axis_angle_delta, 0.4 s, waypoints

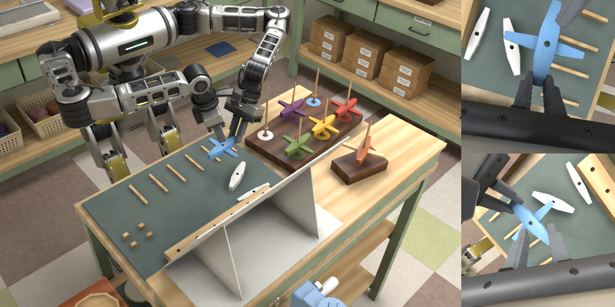R 454 50 172, 4 29 -95, 91 -40 -8, 28. L 432 122 106, 7 -41 -91, -99 -15 -1, 16. Base. Camera 1229 -530 964, -58 46 -67, 62 78 0

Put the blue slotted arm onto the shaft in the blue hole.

right position: 3.3 -0.6 1.2; rotation: 0.17 -0.07 0.98 24.7
left position: 0.0 0.0 0.0; gripper: 0.0
base: 0.0 0.0 0.0
